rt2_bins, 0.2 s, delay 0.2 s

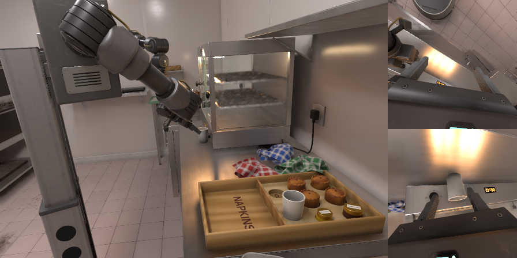R 513 154 81, 71 2 -70, -4 100 -1, 69. L 416 325 225, 0 0 -100, 0 100 0, 110. Base. Camera 32 -913 456, 39 87 -30, 90 -43 -7

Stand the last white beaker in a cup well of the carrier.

0 137 129 123 129 128 128 103 128 128 128 128 128 128 0 128 128 128
